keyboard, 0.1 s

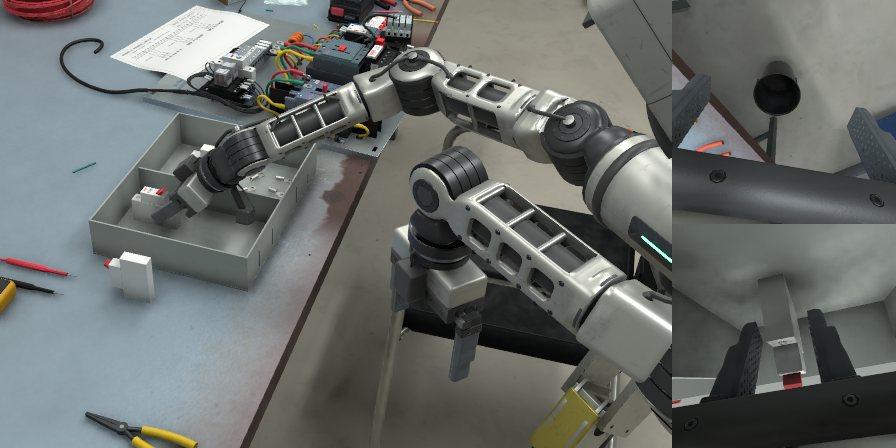R -245 1035 1319, -67 71 21, -30 0 -95, 38. L 132 789 792, 0 100 0, 48 0 -87, 110. Camera 1825, 2 63 78, 100 -4 0

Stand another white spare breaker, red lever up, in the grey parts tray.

R> d8 r17 l1
